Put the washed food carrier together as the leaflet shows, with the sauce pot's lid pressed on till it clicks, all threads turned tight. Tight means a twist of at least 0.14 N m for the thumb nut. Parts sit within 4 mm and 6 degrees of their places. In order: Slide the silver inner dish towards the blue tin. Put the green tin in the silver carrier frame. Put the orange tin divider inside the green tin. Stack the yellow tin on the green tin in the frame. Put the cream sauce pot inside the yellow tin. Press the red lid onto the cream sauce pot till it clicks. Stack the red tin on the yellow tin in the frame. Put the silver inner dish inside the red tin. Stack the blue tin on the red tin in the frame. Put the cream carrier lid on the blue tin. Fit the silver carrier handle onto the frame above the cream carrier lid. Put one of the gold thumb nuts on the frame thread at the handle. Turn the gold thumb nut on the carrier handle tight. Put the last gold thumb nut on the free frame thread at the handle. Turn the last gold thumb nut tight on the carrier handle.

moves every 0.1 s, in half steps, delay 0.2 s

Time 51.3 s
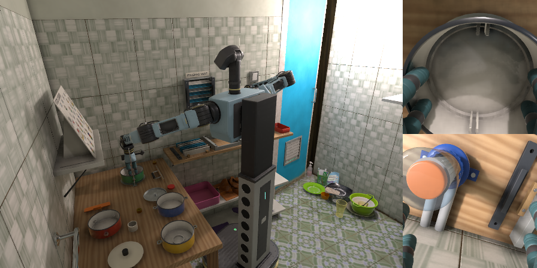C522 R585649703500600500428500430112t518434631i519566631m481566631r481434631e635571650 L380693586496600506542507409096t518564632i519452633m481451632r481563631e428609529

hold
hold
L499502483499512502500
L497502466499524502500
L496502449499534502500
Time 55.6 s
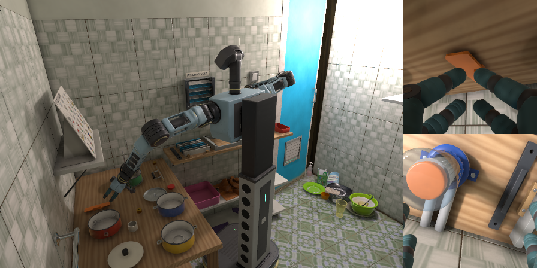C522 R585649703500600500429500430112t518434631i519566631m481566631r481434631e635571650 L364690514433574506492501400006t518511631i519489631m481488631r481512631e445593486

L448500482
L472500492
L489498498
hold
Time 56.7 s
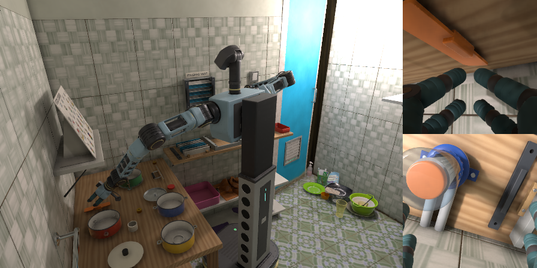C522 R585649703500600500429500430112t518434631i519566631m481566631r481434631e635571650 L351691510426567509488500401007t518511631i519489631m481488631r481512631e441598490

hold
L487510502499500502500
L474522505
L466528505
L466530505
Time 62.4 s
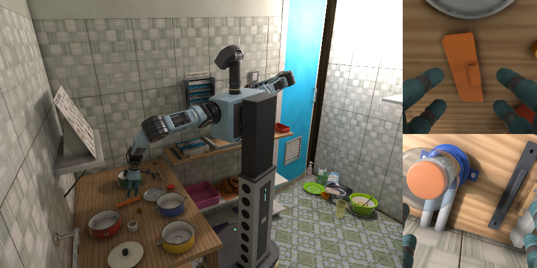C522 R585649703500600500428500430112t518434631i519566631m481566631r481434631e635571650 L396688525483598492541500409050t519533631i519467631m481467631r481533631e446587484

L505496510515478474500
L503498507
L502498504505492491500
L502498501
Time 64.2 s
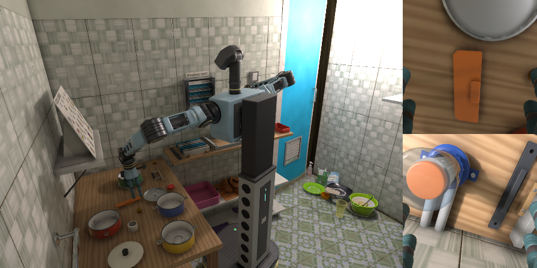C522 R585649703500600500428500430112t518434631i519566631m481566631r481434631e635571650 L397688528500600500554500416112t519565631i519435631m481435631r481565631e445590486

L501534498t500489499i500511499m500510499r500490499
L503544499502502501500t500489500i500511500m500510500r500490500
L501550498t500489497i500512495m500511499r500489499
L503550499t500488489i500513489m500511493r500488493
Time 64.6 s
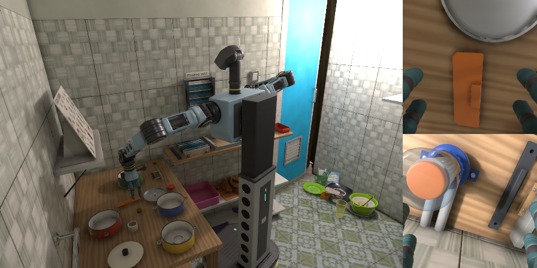C522 R585649703500600500428500430112t518434631i519566631m481566631r481434631e635571650 L397691528500600500554500416087t519551631i519448631m481447631r481553631e444591487

L500548500t500485484i500517483m500512488r500488488
L501544498500502500500i500505492m500515484r500485484
L501538498t499495494i500505494m500505492r500495492
L501532498t500497497i500504496m500505494r500495494
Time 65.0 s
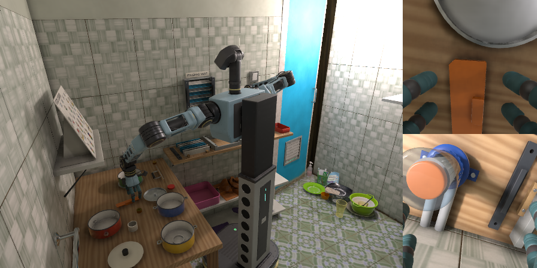C522 R585649703500600500428500430112t518434631i519566631m481566631r481434631e635571650 L397700528500600500553500415050t519532617i519467618m481463622r481536622e441596490

L503528499t500498499i500503499m500501500r500499500
L501526498t500492496i500511496m500511497r500489497
L501520498t500498499i500504499m500504499r500496499
L501516498t500494497i500511495m500512495r500489495
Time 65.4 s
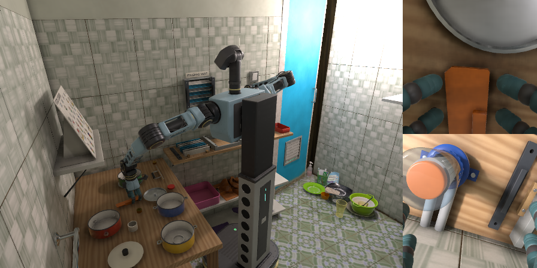C522 R585649703500600500428500430112t518434631i519566631m481566631r481434631e635571650 L397705528500600500552500415044t519530615i519469616m481468617r481532617e441598491

Lt500504501i500496499m500498498r500502498
L503508499m500497498r500504498
Li500493500m500495498
Li500494501m500496499r500504499
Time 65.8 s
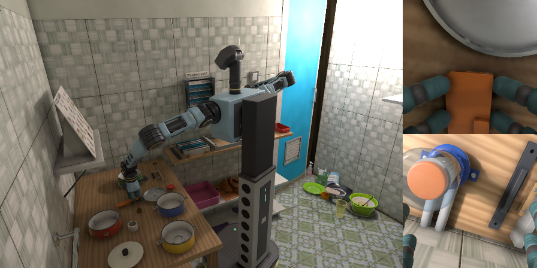C522 R586649703500600500428500430112t518434631i519566631m481566631r481434631e635571650 L397707528500600501552501415038t519528613i519474612m481473614r481527614e440599492

L501504498m500498500
Li500499501m500499501r500503500
Lt500498497i500503497m500503497r500498497
L501506498r500497497
Lt500497497
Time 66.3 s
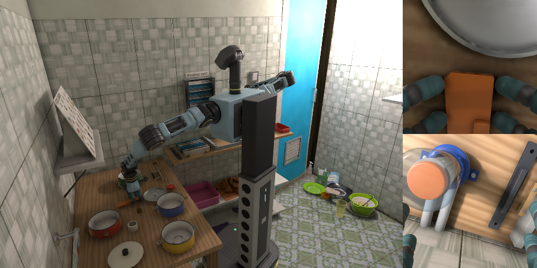C522 R585649703500600500428500430112t518434631i519566631m481566631r481434631e635571650 L397707528500600500552500415041t519529613i519471613m481471613r481529613e440600492

Lt500499500i500501500m500501500r500499500
Lt500498500i500503500m500503500r500497500
Lt500497500i500505499m500505499r500495499
Lt500497499
hold
Lr500496498
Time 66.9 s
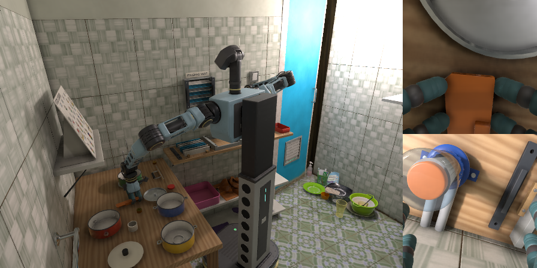C522 R585649703500600500428500430112t518434631i519566631m481566631r481434631e635571650 L397708528500600500552500415035t519526611i519475611m481475611r481525611e440600492

hold
L501502498
L501498498
L501494498
L501488498
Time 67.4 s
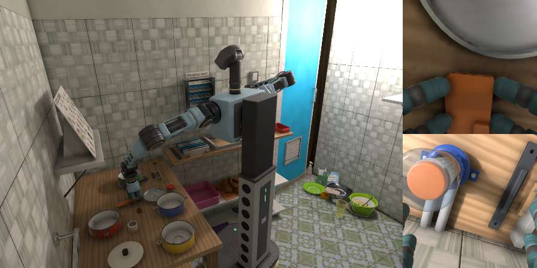C522 R585649703500600500428500430112t518434631i519566631m481566631r481434631e635571650 L397707528500600501552501415033t519525610i519476610m481476610r481525610e440600492

L500482500t500498499
L500474500i500503498m500503498
L500468500
L501462498
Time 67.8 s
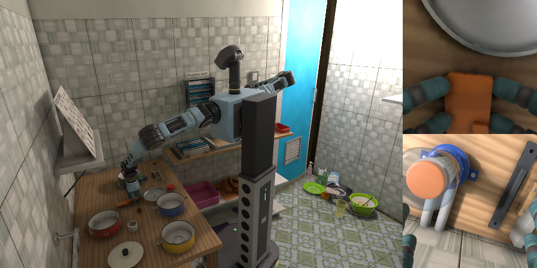C522 R585649703500600500428500430112t518434631i519566631m481566631r481434631e635571650 L397706528500600500552500415033t519525610i519476611m481475611r481524610e440599492

L501466498
L503476499
L503488499
hold
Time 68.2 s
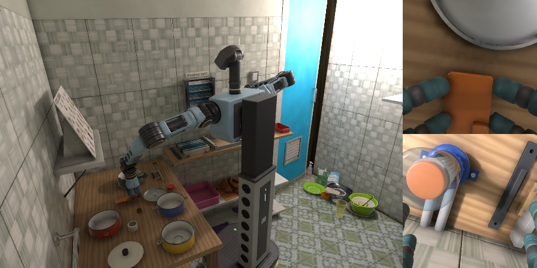C522 R585649703500600500428500430112t518434631i519566631m481566631r481434631e635571650 L397700528500600500552500415033t519524610i519476610m481475610r481524610e442595489

hold
hold
R484500481499498502500t500512500i500488500m500488500r500512500 L505480503t500497499i500506498m500506497r500494498
R462500458498494503500 L510462511500498500500t500495498i500508497m500508496r500492497
R435500433495490504500t500502501i500489500m500489500r500511500 L525440532495484497500i500508496
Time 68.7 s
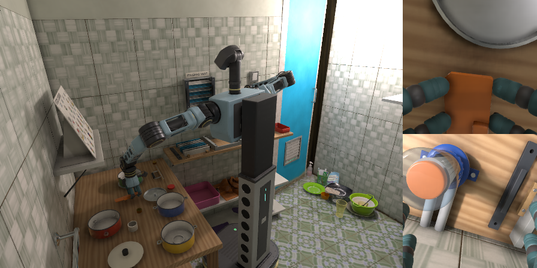C522 R585649703500600500429500430112t518434631i519565631m481566631r481434631e635571650 L397699528500600500552500415033t519524610i519476610m481475610r481524610e442595489

R416502410494488506500t501499502i500490499m500490499r500510499 L541430553491470492500m500509496
R404500396492488505500i500490499m500490499r500511499 L554424570487458487500m500509495
R401500396494486506500i500489500m500489500r500511500 L561418581485454486500
R397502403491484507500i500488500m500488500r500512500 L565414590483452485500
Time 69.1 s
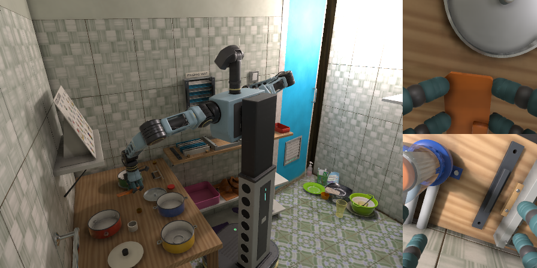C522 R575650694498600498433498426100t518434631i519551631m481551631r481449631e634571651 L402690534502600497560497420032t519524610i519476611m481475611r481523610e443592488

R395504407491484507500i500488500m500488500r500512500 L567414594484452484500
R392504407491484507500t500505501i500496500m500496500r500504500 L564418595485452482500
R392502407491484507500t500505500i500497500m500497500r500503500 L560422594488454481500e467524543
R390500408491484507500t500511500i500497500m500497500r500503500 L554430596489454479500
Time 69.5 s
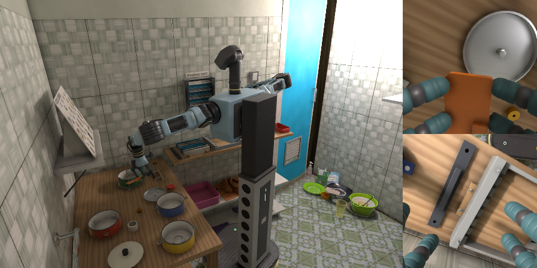C522 R558650678496600494439493421088t518434631i519538631m481538631r481462631e630579660 L412677547512599491578485439032t519524610i519476611m481475611r481523610e440594491

R389500410493484508500t500510499 L549438597492454479500
R388500414493484508500t500510499e394622567 L544446606492452479500
R386502418491484507500t500510500 L538452612493452477500
R385502419492484505500t500512500 L533458623495452478500
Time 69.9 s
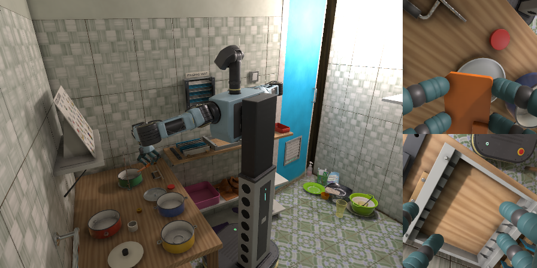C522 R540650664494599490447488416073t519446631i519535631m481535631r481465631e618598672 L421666563524596490589473462032t519524610i519476611m481475611r481523610e435599500

R382502420492484505500t500512500 L528466629496454479500
R381500422492484505500t500511500 L521476632499454478500
R381500422492484505500t500501500i500494499m500494499r500506499 L515484635499454478500
R379500425492484505500t500504499i500487498m500487498r500512498 L511492637502452478500
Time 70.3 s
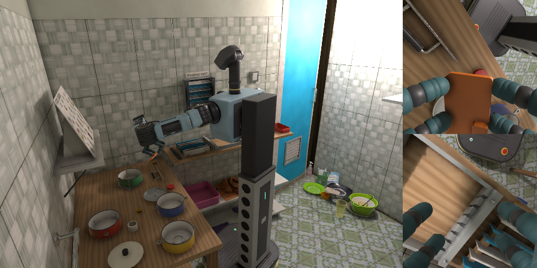C522 R522651652493599485455484412059t519460631i519535631m481535631r481466631e595614679 L426660582538592494592462487032t519524610i519476611m481475611r481523610e429604515

R378500427491484507500t500502500i500498500m500498500r500502500 L509496636503454479500e492520603
R379502430491484507500t500509499i500495499m500495499r500505499 L506498622504458481500
R380502432491484507500t500502500i500507501m500507501r500493501 L505500601504466486500
R393502441492486505500 L502500567502476492500
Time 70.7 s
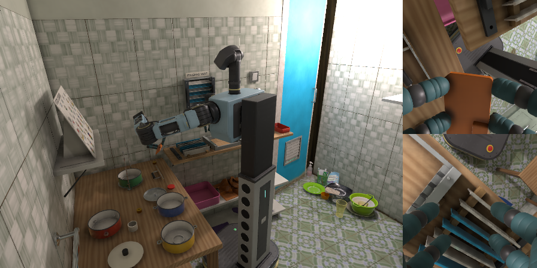C522 R502651640493598480463479410047t519464631i519528630m481528630r481472630e571621677 L428658604549587505586450510032t519524610i519476611m481475611r481523610e428608531

R411500451495488504500
R442500468
R471500482498496503500
hold
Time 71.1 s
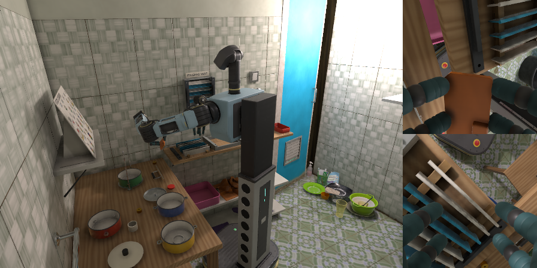C522 R486651632493597476470475408050t519466631i519533631m481533631r481467631e557621673 L428658615553584511582446520032t519524610i519476611m481475611r481523610e428609537

L504498500502500501500t500497499i500509495r500494497
hold
L503498499
hold
